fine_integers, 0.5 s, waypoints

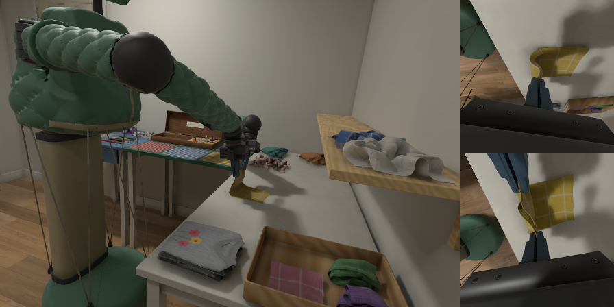R 672 80 876, 15 10 -98, 99 -8 14, 2. L 675 174 881, 1 -47 -89, 95 -28 15, 2. Base. Camera 931 -849 1213, -29 92 -25, 94 32 8
67178,8008,87637,22764,21097,2733,243,67530,17437,88102,22031,15941,-3854,218,0,0,0

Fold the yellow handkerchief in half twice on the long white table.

67212,8008,87627,22841,21125,2640,541,67654,17536,88191,22085,16052,-3930,0,1,-1,-1
